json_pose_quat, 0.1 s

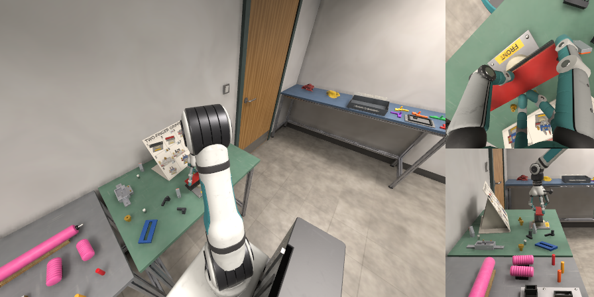R 460 -279 114, -4 -1 -100, 99 -11 -4, 35, tips 0 -29 145, 92 -30 144, 8 22 143, -8 22 143, -90 -29 145. Base. Camera -7 116 771, 47 -62 -63, -80 -60 0
{"arm": {"position": [0.460, -0.279, 0.114], "rotation": [0.009, -0.746, -0.666, 0.017], "gripper": 0.035, "thumb": [0.000, -0.029, 0.145], "index": [0.092, -0.030, 0.144], "middle": [0.008, 0.022, 0.143], "ring": [-0.008, 0.022, 0.143], "little": [-0.090, -0.029, 0.145]}, "base": [0.000, 0.000, 0.000]}

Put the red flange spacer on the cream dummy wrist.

{"arm": {"position": [0.461, -0.280, 0.112], "rotation": [0.009, -0.746, -0.666, 0.015], "gripper": 0.020, "thumb": [0.000, -0.006, 0.132], "index": [0.091, -0.029, 0.145], "middle": [0.005, 0.005, 0.135], "ring": [-0.005, 0.005, 0.135]}}
